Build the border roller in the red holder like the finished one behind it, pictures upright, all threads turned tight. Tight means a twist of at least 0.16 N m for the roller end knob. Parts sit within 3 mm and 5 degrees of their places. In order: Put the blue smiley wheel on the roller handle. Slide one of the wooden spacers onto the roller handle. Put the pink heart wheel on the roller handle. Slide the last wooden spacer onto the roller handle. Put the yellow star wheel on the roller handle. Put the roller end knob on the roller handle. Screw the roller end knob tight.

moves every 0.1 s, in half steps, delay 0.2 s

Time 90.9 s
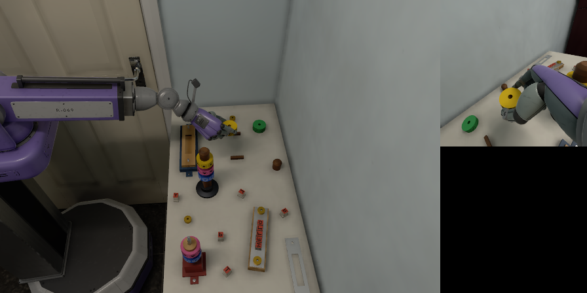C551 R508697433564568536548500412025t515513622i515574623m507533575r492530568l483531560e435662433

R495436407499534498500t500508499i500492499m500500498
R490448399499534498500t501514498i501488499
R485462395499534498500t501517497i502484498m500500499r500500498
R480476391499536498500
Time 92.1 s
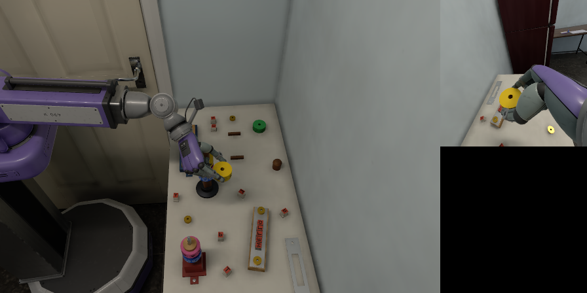C551 R496684370573567488484500401025t515514622i515574623m507533570r492529564l483531557e437652406

R448514400500532500500t501518497i502484498
R443512404500532500500i502483498m500499500r500500499l501500501
R441508407500530500500m500500499r500500498
R446512423498526501500t501516497l501500500
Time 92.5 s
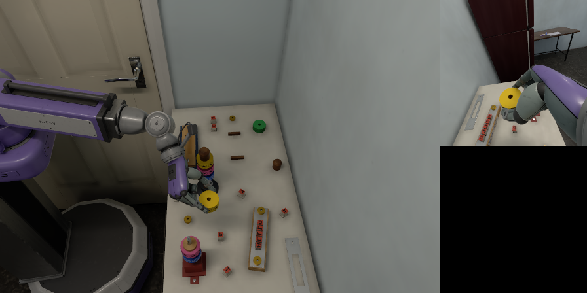C551 R488687352570567475466501406025t514514622i515574623m507533572r492529565l483531558e435654395

R460520447498520501500t501514497i501486498m500500499
R476520471498512501500t501511498i501489499
R489510488t501509499i501490499
Ri501491499
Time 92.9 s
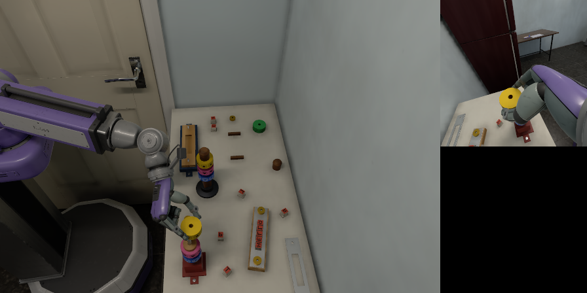C551 R478690338565567464452500412025t514514622i515574623m507532570r492529565l483530557e433657388

R500500500t501508499m500500501
Rm500500502l501501502
Rt501515497i501488498
Rt501518496i501484498m500501500l500500501
Rt502519496m500500499
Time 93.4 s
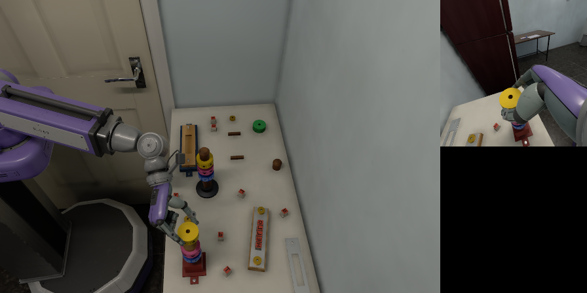C551 R477691337564567463451500413025t515513622i515574623m507532571r492529565l483531557e433658388

R498500501t501517497i502483498l501500500
Rt501515497m500500499
hold
R500498500t501514498i502484498
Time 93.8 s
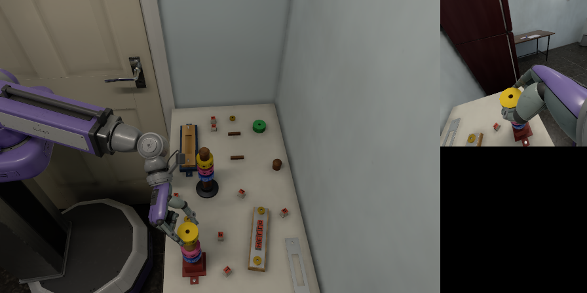C551 R477691337564567463451500413024t515515622i515575623m507533570r492529564l483531557e433658388

hold
Rt501513498i502485498
R498502497
R498506494
R498508497t501517497i501484498
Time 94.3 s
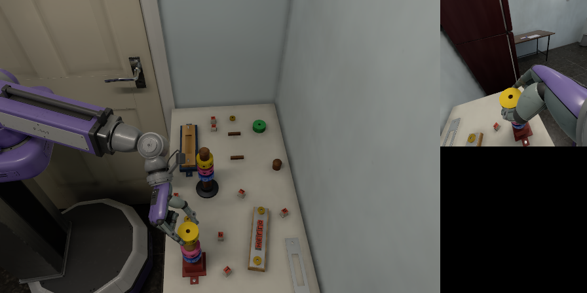C551 R477691337564567463451500413025t515514622i515574623m507533570r492529564l483531557e433658388

R499510498
R498508501t501518497
R500504500t501515497
Rt501513498i502487499
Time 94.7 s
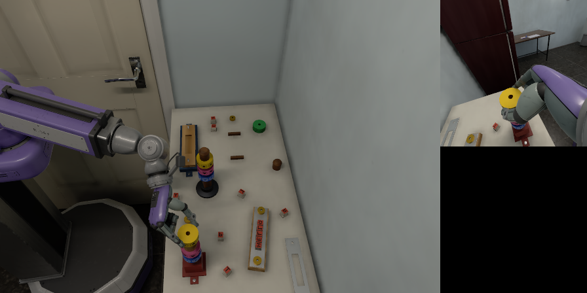C551 R477693337564567463450500413025t515514622i514574623m507533570r492529564l483531557e433659388

Rt501510498i502489499
Rt500508499i501491499
R497500499t500505499i500493499m500500502l501500502
R497516499t500504499i500494499m500500504r499500502l501500504
R500534500t500509498i501491499m500501505r499501503l501500505
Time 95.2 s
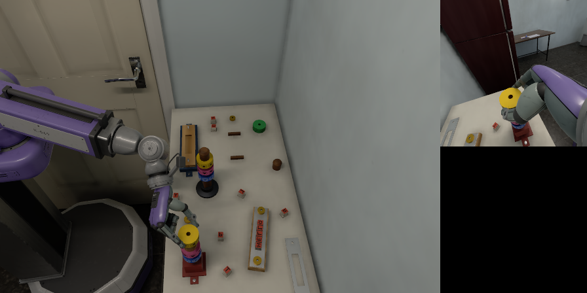C551 R477693337564567463451500413026t515513622i515575623m507533570r492529564l483531557e433660388

R500540500t501515498i502486499m500500503r500500501l501500503
R500534500t501518497i502483498m500500499r500500497l501500500
R497520499i502482498m500500497l501500498
Rt501515497i502483498m500500497r500500496
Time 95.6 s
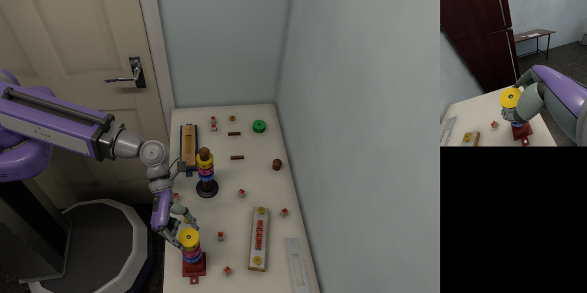C551 R478700337564567463451500413025t514514622i515575623m507533575r492529568l483530560e433665388

Rt501514497i502485498m500500497l500501499
Rt501511498i502488498l500501499
Rt501508499i501490499
R500500500t500505500i500495500l501500500
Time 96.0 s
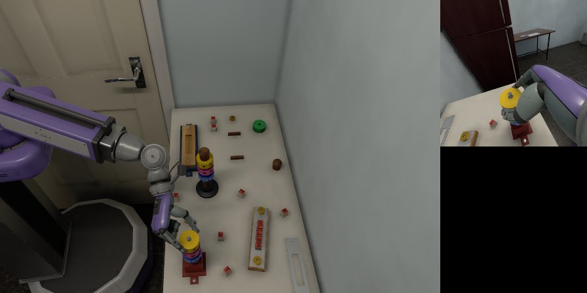C551 R477702337564567463451500413025t514514622i515574623m507533571r492529565l483531558e433666387

Rt500501500i500499500m500500501r500500501l500500501
Rt500500499i500499500
Rt500499500i501500500
R500492500i500501500
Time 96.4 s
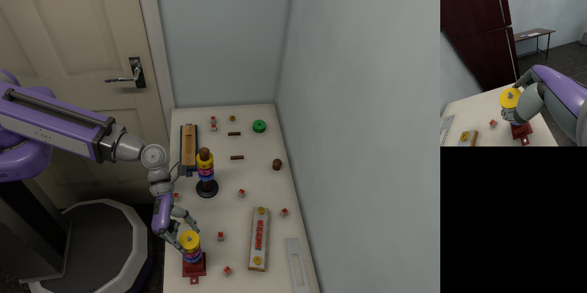C551 R477702337564567463451500413027t515513622i515576623m507533571r492529565l482531558e433666387

R500480500t500499500
R498464501t500496500i500504500
R497452499t500494499i500509499m500500506r500500503l501500504
R499450498t500493500i500511499m500501506r499501506l500500509
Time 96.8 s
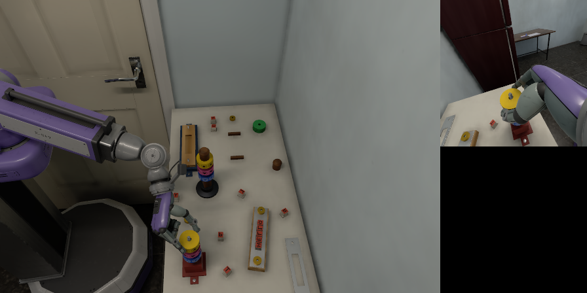C551 R478699337564567463451500413029t515511622i515577623m507533571r492529565l482531558e433663388

R500458500t500496500i500507499m499502511l500501506
R500472500t500499500m499503509l500500503
Rt501502500m499503508r500501503l500501502
Rt500503500r500501503l500501504
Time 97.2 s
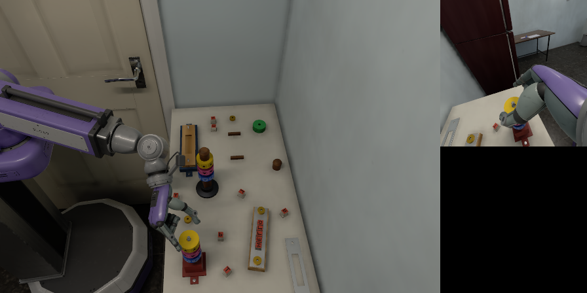C551 R477690337564568463451500413041t515504622i515587622m507534580r492530572l482531564e433657388

Rt500503500m500501503r500501503l500501502
Ri500499500r500501503l500501502
Rl500501502
Rt500499500i501502500m500501503
